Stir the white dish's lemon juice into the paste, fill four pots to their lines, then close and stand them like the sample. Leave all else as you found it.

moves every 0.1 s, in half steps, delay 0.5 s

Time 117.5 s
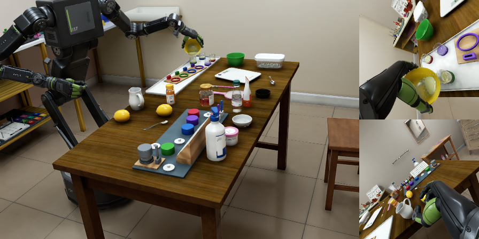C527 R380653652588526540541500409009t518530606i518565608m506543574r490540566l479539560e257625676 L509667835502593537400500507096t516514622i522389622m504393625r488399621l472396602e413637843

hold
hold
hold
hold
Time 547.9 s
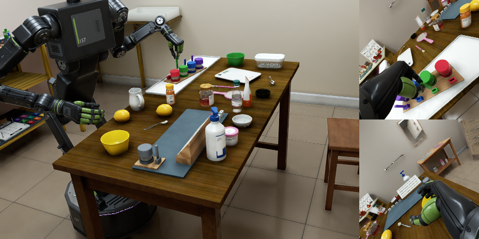C527 R407653583588526540541500409066t515506624i521587625m504587625r488587622l473588610e285626607 L484663771504600497422505562000t515464624i516447626m507455563r490457556l478458551e399644770

L498510499
L503510499
L507508500
L507508500
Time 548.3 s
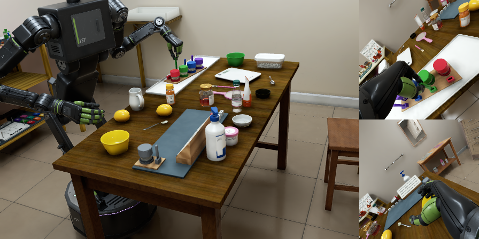C527 R407653583588526540541500409066t515506624i521587625m504587625r488587622l473588610e285626607 L482665771504600497422505562000t515464624i516447626m507455563r490457556l478458551e398644769

L503510499
L501512498
L501510498
L501510498
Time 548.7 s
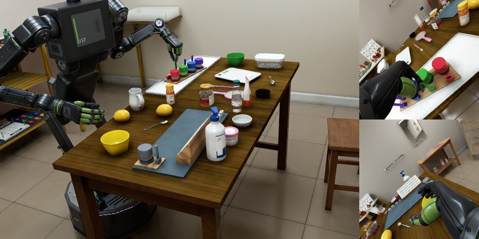C527 R407653583588526540541500409066t515506624i521587625m504587625r488587622l473588610e285626607 L482667772504600497422505562000t515464624i516447626m507455563r490457556l478458551e397645768

L501510498
L501510498
L501510498
L501512498
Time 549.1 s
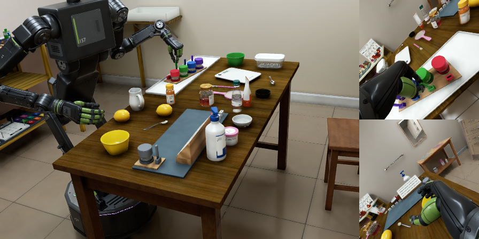C527 R407653583588526540541500409066t515506624i521587625m504587625r488587622l473588610e285626607 L482670772504600497422505562000t515464624i516447626m507455563r490457556l478458551e397645767

L501512498
L501498498
hold
L502500501
